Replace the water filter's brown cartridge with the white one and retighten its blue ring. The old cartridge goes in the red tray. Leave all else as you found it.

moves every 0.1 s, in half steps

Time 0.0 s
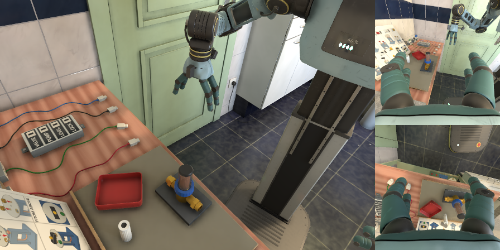C543 R517612402500600500582500442112t519434631i519566631m481566631r481434631e544577470 L589589297425510565564489576112t519566631i519434631m481434631r481566631e684593315

R502500502 L502500502
B500496497
B500485488
B499471476
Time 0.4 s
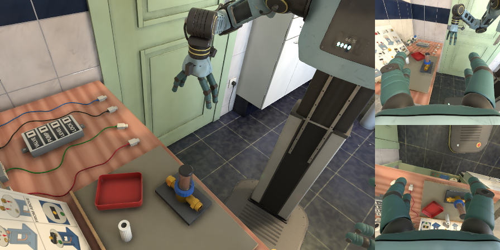C543 R515611406500600501580501440112t519434631i519566631m481566631r481434631e543577473 L585589300426509567566489574112t519566631i519434631m481434631r481566631e681593316

B498459465
B498451458
R494502508 B498447455
L502498502 B498448456
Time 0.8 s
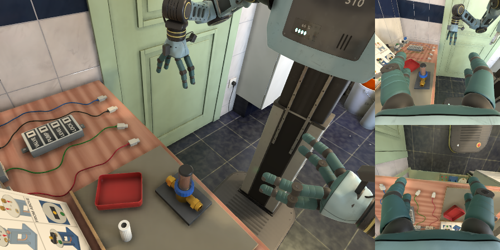C543 R498613436501600500572499430112t519434631i519566631m481566631r481434631e537577495 L553589322435510576575489565112t519566631i519434631m481434631r481566631e655593323

B498453460
B498462468
B499474478
B500488490
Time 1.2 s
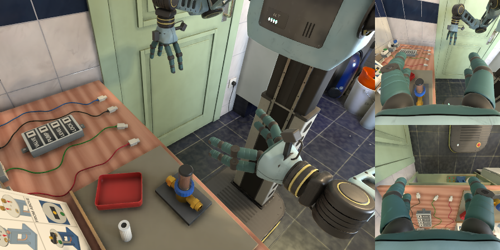C543 R490612456501600500566499424112t519434631i519566631m481566631r481434631e533578515 L535588338442510581580489559112t519566631i519434631m481434631r481566631e634593331

hold
hold
hold
hold
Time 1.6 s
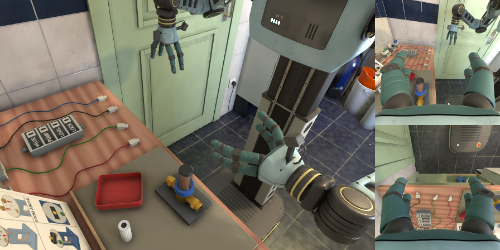C543 R491612454500600500566500425112t519434631i519566631m481566631r481434631e533577515 L536589336442510581580489559112t519566631i519434631m481434631r481566631e633593331

hold
hold
hold
hold
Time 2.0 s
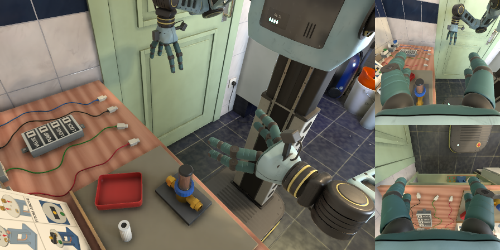C543 R490612455501600500566500425112t519434631i519566631m481566631r481434631e533577515 L536589337442510581580489559112t519566631i519434631m481434631r481566631e633593331

L502504500498496498500t500497500i500504500m500504500r500496500
L498508504494492494500t500488500i500512500m500512500r500488500
L494514508489488487500t500488500i500512500m500512500r500488500
L493520510485482483500t500489500i500511500m500511500r500489500
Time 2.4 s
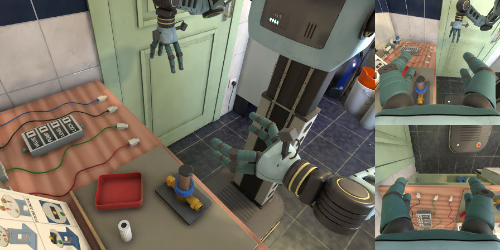C543 R490612455501600500566500425112t519434631i519566631m481566631r481434631e533577515 L535591337439516577577487563093t519554631i519445631m481445631r481555631e634593331

L489528511483478477500t500489500i500511500m500511500r500489500
L487530511481474475500t500489500i500511500m500511500r500489500
L487532511479472473500t500500499i500501500m500501500r500499500
L487532511477472473500t500492500i500514500m500514500r500486500
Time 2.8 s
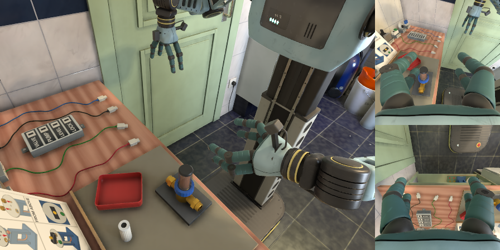C543 R490612455501600500566500425112t519434631i519566631m481566631r481434631e533577515 L532597339432535565564484575077t519546631i519453632m481453632r481547632e639591331

L487532513477472473500t500496500i500504500m500504500r500496500
L487532513477472475500
L485532513479472475500t500491500i500512499m500512499r500488499
L485532513479472475500t500500499i500500499m500500499r500500499
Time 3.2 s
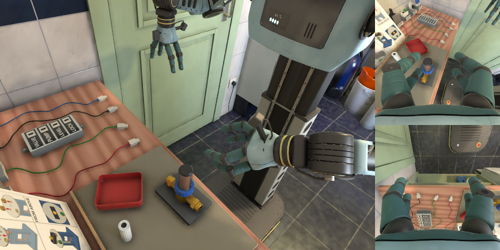C543 R490612455501600500566500425112t519434631i519566631m481566631r481434631e533577515 L529603340430553547548486587057t519537631i519464631m481464631r481536631e641589329

L485532513479472473500t500502500
L485532513477472473500
L485532513477472473500i500497500m500497500r500503500
L485532513477472475500
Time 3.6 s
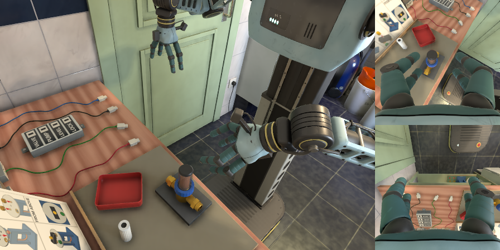C543 R490612455500600500566500425112t519434631i519566631m481566631r481434631e533577515 L526609342434569528531492595065t519541631i519459631m481459631r481540631e637589328

L485530511479474477500
L486526509481476479500
L490518507485480483500
L494512504489486487500
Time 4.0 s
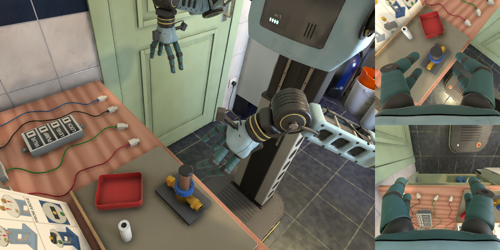C543 R490612455501600500566500425112t519434631i519566631m481566631r481434631e533577515 L523614343440579512517499598066t519541631i519459631m481459631r481541631e630592329

L498506504
hold
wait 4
L504500500
hold
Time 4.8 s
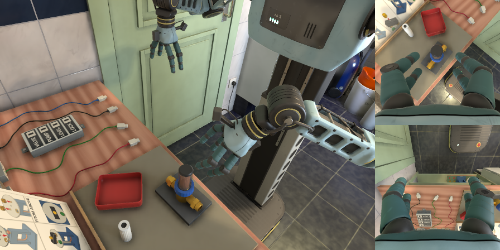C543 R490612455501600500566500425112t519434631i519566631m481566631r481434631e533577515 L523615344442581509515500599066t519541631i519459631m481459631r481541631e628593330

L506500502
hold
hold
hold
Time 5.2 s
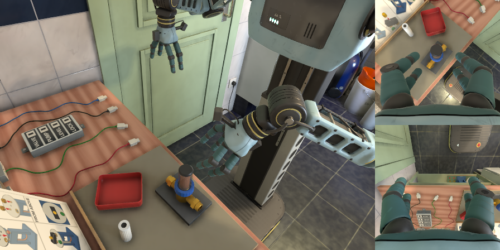C543 R490612455501600500566500425112t519434631i519566631m481566631r481434631e533577515 L523615344442581509515500599066t519541631i519459631m481459631r481541631e628593330

L496502500498504496500i500501500m500501500r500499500
L488506503495508490500t500492499i500513499m500513499r500487499
L478512503493514482500t500497500i500503500m500503500r500497500
L470516506489518477500t500488499i500518498m500518498r500482498
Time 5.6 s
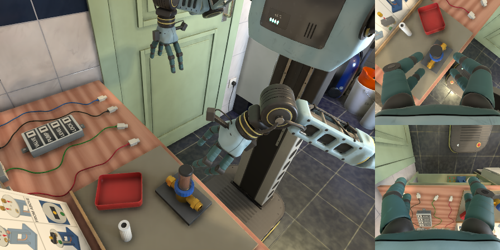C543 R490612455500600500566500425112t519434631i519566631m481566631r481434631e533577515 L521616344448585510521501598055t519537631i519465631m481465631r481534631e624592329

L464520506486524471500t500501500i500496500m500496500r500504500
L462522508484528467500t500503500
L464526506484528465500i500491501m500491501r500509501
L470530506484528465500
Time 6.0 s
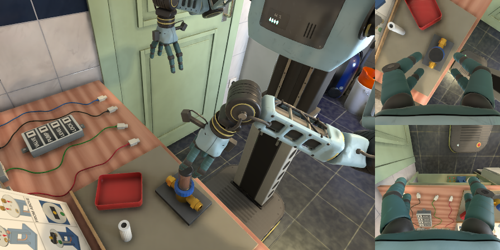C543 R490612455500600500566500425112t519434631i519566631m481566631r481434631e533577515 L514621345468594509537504593058t519537631i519463631m481463631r481537631e608589329

L476534505484528465500
L484538505484528465500
L490542503484528467500
L494546502484530467500
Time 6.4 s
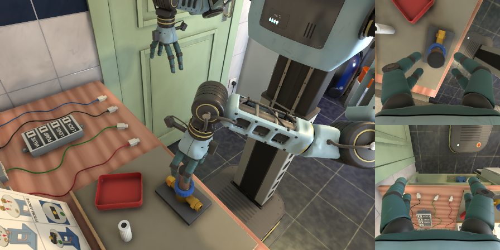C543 R490612455500600500566500425112t519434631i519566631m481566631r481434631e533577515 L512629345490599504553502585060t519538631i519462631m481462631r481538631e594585331

L498548502489534475500
L502550502491538484500
L502552500496544494500
L504552498498546498500
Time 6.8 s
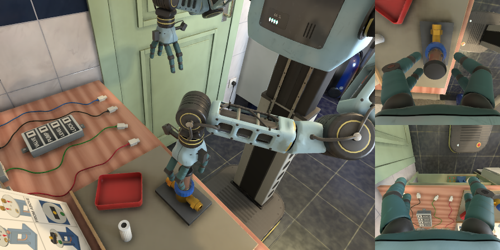C543 R490612455501600500566500425112t519434631i519566631m481566631r481434631e533577515 L511638345500600500571500570060t519538631i519462631m481462631r481538631e587583334

L502550500500546500500
L502548500500546502500
L502542500500540502500
L504534500500532502500
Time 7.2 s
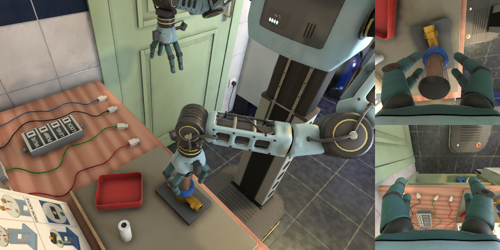C543 R490612455501600500566500425112t519434631i519566631m481566631r481434631e533577515 L511646345500600500587500550060t519538631i519462631m481462631r481538631e587583335

L504524500500520500500
L504518500500512500500
hold
L502504500
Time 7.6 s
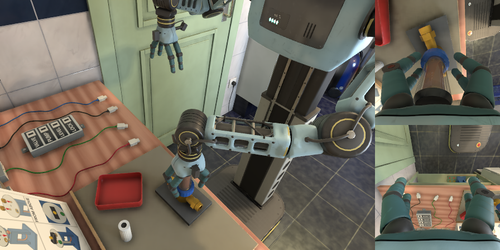C543 R490612455501600500566500425112t519434631i519566631m481566631r481434631e533577515 L512649345500600500590500543060t519538631i519462631m481462631r481538631e587584335

hold
hold
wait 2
L500504498t500495500i500505500m500505500r500495500
L498510496
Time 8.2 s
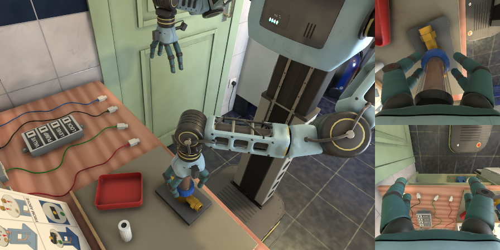C543 R490612455501600500566500425112t519434631i519566631m481566631r481434631e533577515 L511649345500600500590500543055t519535631i519464631m481464631r481536631e587584335

L498510498t500495500i500505500m500505500r500495500
Lt500495500i500505500m500505500r500495500
Lt500495500i500505500m500505500r500495500
Lt500495500i500505500m500505500r500495500
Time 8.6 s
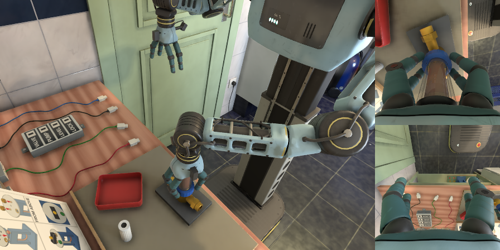C543 R490612455501600500566500425112t519434631i519566631m481566631r481434631e533577515 L511651345500600500590500543044t519529631i519469631m481469631r481531631e586584336

Lt500495500i500501500m500501500r500495500
Lt500501500r500494500
Lt500491498i500516496m500516496r500485496
Lt500481494i500532489m500532489r500472490
Lt500473490i500542481m500542481r500461482
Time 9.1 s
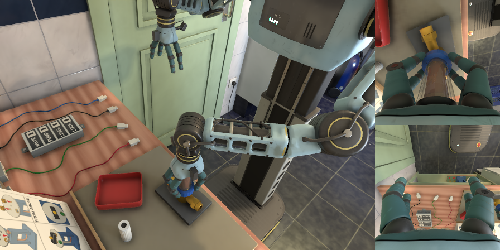C543 R490612455501600500566500425112t519434631i519566631m481566631r481434631e533577515 L511651345500600500590500543039t519526630i519471631m481471631r481527631e586584336

L502498500r500462482
Li500539482
hold
Lt499475490
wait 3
L502496500
hold
hold
L502498500500498502500
L502498500500494502500
L502500500500486500500
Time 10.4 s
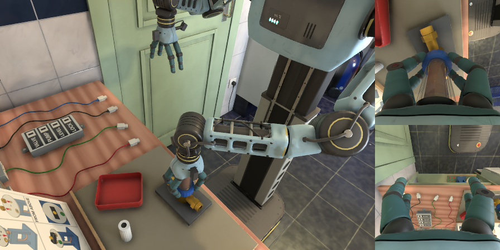C543 R490612455501600500566500425112t519434631i519566631m481566631r481434631e533577515 L511651345500600500590500544038t519526630i519472631m481471631r481526631e586584336

L502502500500476500500
L502504500500466500500
L502504500500460500500
L502504500500468500500
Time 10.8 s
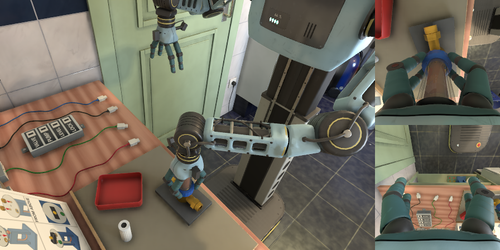C543 R490612455501600500566500425112t519434631i519566631m481566631r481434631e533577515 L511651345500600500582500557038t519526630i519472631m481471631r481526631e586584337

hold
hold
hold
hold
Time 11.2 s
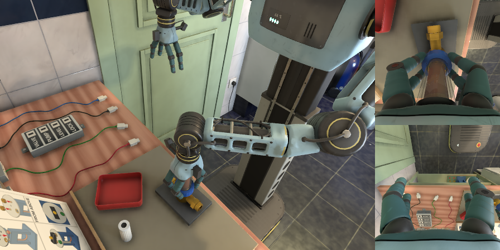C543 R490612455501600500566500425112t519434631i519566631m481566631r481434631e533577515 L511651345500600500578500563038t519526630i519472631m481471631r481526631e586585338

L502504500500482500500
L502502500500466500500e498500502
L500502500502442500500
L500500500502422500500
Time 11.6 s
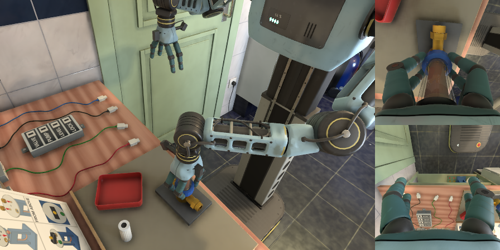C543 R490612455501600500566500425112t519434631i519566631m481566631r481434631e533577515 L511651345500600500562500579038t519526630i519472631m481471631r481526631e586585338

L500500498500402500500
L500498498500388500500
L500498498500380500500
L500496498500378500500
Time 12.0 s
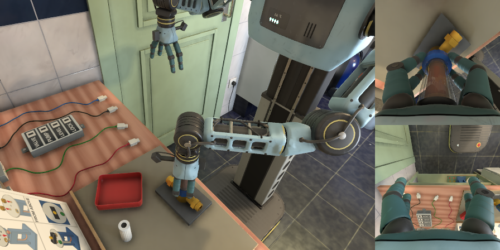C543 R490612455501600500566500425112t519434631i519566631m481566631r481434631e533577515 L510651345500600500501500600038t519526630i519472631m481471631r481527631e586587341

L500496498500378500500e501512520
L500496498500378500500
L500496496500378500500
L500494496500380500500
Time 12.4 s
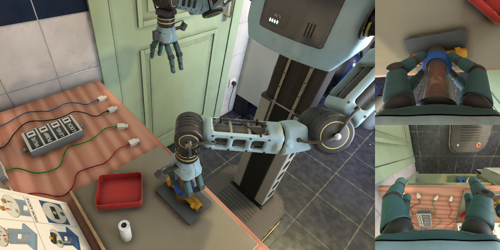C543 R490612455501600500566500425112t519434631i519566631m481566631r481434631e533577515 L510651345500600501435500576038t519526630i519472631m481471631r481527631e587590345

L500496496498394500500
L502496496498416500500
L502496498498448502500
L502496498500474502500
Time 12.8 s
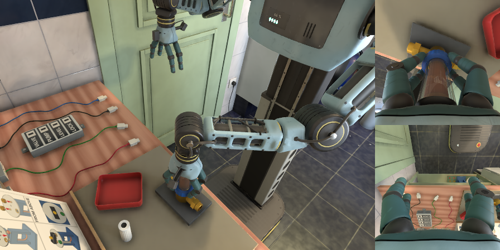C543 R490612455501600500566500425112t519434631i519566631m481566631r481434631e533577515 L510650345500600500408500540038t519526630i519472631m481471631r481526631e587592349

hold
hold
hold
L502498500
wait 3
Lt499479493i501534486m501534486r501467485
L502496498500502500500t500491498i500515496m500515496r500485496
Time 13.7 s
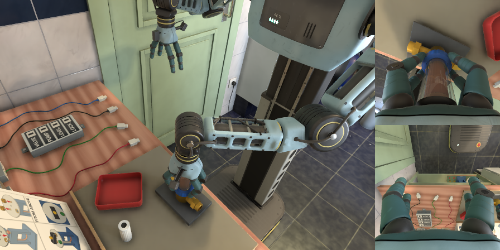C543 R490612455501600500566500425112t519434631i519566631m481566631r481434631e533577515 L510650345500600500407500538038t519526630i519472631m481471631r481527631e587592350

Lt500501500i500499500m500499500r500501500
Lt500503500i500497500m500497500r500503500
L502496498t500504500i500496500m500496500r500504500
L502496498500504500500t500504500i500497500m500497500r500503500
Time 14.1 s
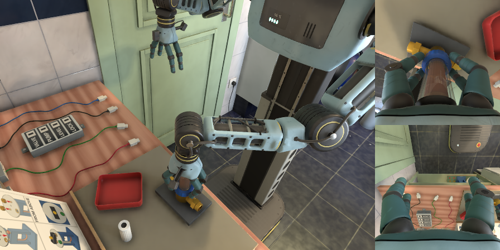C543 R490612455501600500566500425112t519434631i519566631m481566631r481434631e533577515 L510650345500600500408500539046t519530630i519468631m481467631r481530631e587592350

L502498498500520500500r500503500
L504498500500538500500t500501500i500499500
L504498500500564502500m500499500r500501500
L504498500500586502500
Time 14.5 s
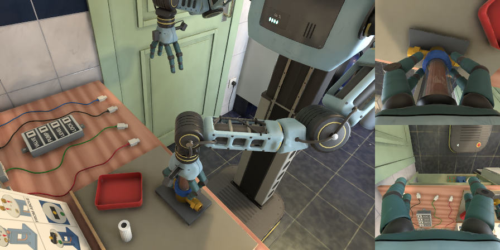C543 R490612455501600500566500425112t519434631i519566631m481566631r481434631e533577515 L510650345500600500421500561049t519531630i519466631m481466631r481532631e587591348

L502500500500608500500t500501500m500501500r500501500
L504500500500624500500t500502501m500501500
L502500500500632500500e496480468
L504500500500636500500r500501500
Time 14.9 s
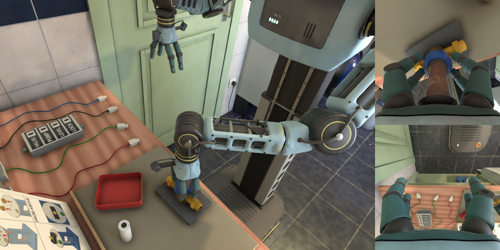C543 R490612455501600500566500425112t519434631i519566631m481566631r481434631e533577515 L510650345500600500482500598051t519533631i519466631m481467631r481533631e587589344

L504498500500636500500
L504498500500636500500
L504498500502638500500t499500500
L502498500502638500500
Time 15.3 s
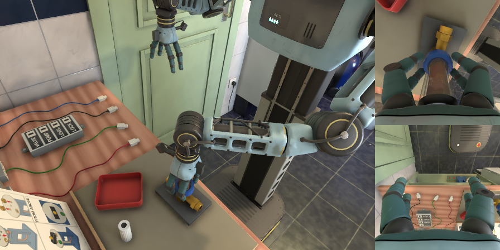C543 R490612455501600500566500425112t519434631i519566631m481566631r481434631e533577515 L510650345500600500560500580051t519534631i519466631m481467631r481533631e586586339

L502500500502638500500e493476476
L502500500500636500500
L504498498500636502500
L504498500500636500500
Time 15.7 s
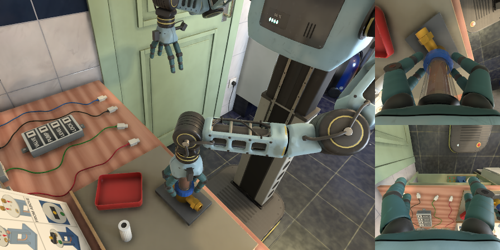C543 R490612455501600500566500425112t519434631i519566631m481566631r481434631e533577515 L510650345500600500599500512051t518534631i519466631m481467631r481533631e585582335

L504498500500638500500
L502498500500638500500
L502500500500638500500
L502498500500638500500
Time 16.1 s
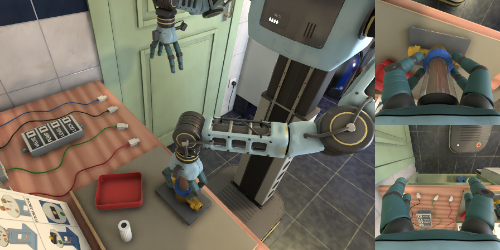C543 R490612455501600500566500425112t519434631i519566631m481566631r481434631e533577515 L510650345500600500576500435051t518534631i519466631m481467631r481533631e585579333

L504500500500638500500e491478484
L504498500500636500500
L504498500500636500500
L504498500500636500500
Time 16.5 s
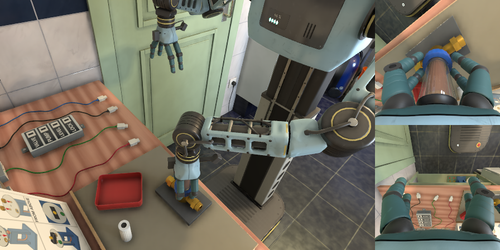C543 R490612455501600500566500425112t519434631i519566631m481566631r481434631e533578515 L510650345500600500504500400051t518534631i519466631m481467631r481533631e583576330

L504498500500638500500
L502498500500638500500
L502498500500638500500
L502500500500634500500
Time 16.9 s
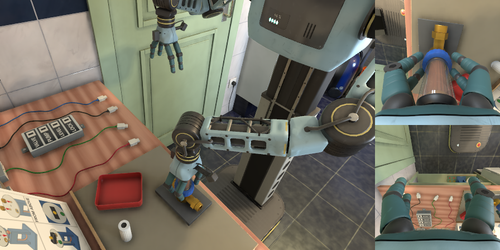C543 R490612455501600500566500425112t519434631i519566631m481566631r481434631e533578515 L510650345500600500430500429051t518534631i519466631m481467631r481533631e582573329

L504500500500616500500e492482494
L504498500500592502500
L504498500500558502500
hold
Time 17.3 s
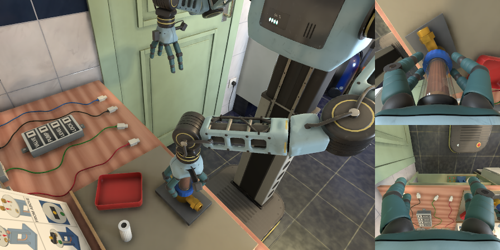C543 R490612455501600500566500425112t519434631i519566631m481566631r481434631e533577515 L510650345500600500404500472051t518534631i519466631m481467631r481533631e582571328

L502498500500510500500
hold
hold
hold
Lt500495500i500505500m500505500r500495500
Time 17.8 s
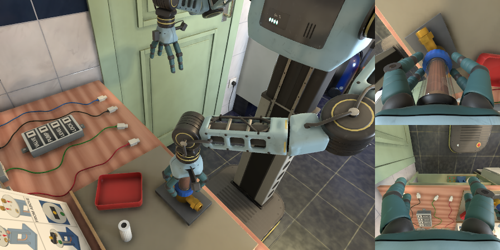C543 R490612455501600500566500425112t519434631i519566631m481566631r481434631e533578515 L510650345500600500403500474051t518533631i519466631m481467631r481533631e581571328

L504500500500496500500
L504500500500482500500t500495500i500505500m500505500r500495500
L502500500500464500500t500499500i500505500m500499500r500495500
L502500500500440500500t500496499i500504499m500505499r500495499
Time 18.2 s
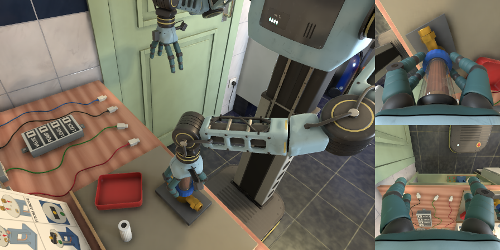C543 R490612455501600500566500425112t519434631i519566631m481566631r481434631e533577515 L510650345500600500408500462043t518530631i519470631m481469631r481529631e582571328

L502500500500418500500t500492498i500510498m500512498r500490498
L504498500500398500500t500488497i500517496m500519496r500484496
L504498500500384500500r500484496
L502498500500374500500
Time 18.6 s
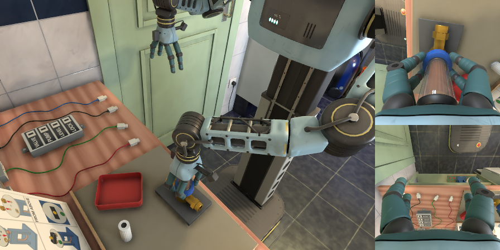C543 R490612455501600500566500425112t519434631i519566631m481566631r481434631e533578515 L510650345500600500446500416040t518528631i519472631m481471631r481528631e582573329

L502498500500372500500m500516496r500484496
L502498500500370500500i500516496e502510508
L502498500500370500500
L502498500500370500500
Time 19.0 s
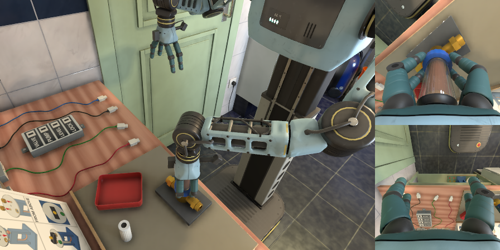C543 R490612455501600500566500425112t519434631i519566631m481566631r481434631e533577515 L510650345500600500520500402040t518528631i519472631m481471631r481528631e583576330

L502498500500370500500
L502498500500370500500
L502498500500370500500
L502498500500370500500
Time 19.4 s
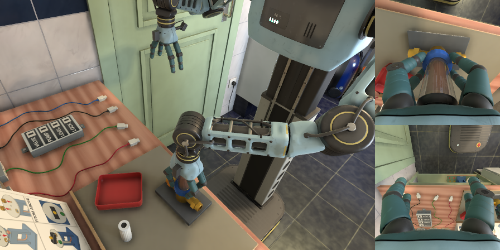C543 R490612455501600500566500425112t519434631i519566631m481566631r481434631e533577515 L510650345500600500583500444040t519528631i519472631m481471631r481528631e584579332

L502498500500370500500e505514510
L502498500500370500500
L502498498500370500500
L502498498500370500500
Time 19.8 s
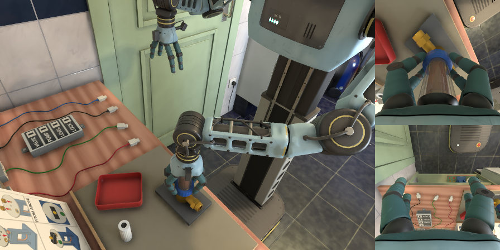C543 R490612455501600500566500425112t519434631i519566631m481566631r481434631e533578515 L510650345500600500598500518040t519528631i519472631m481472631r481528631e585582334

L502498498500370500500
L502498498500370500500
L502498498500370500500
L502498498500370500500
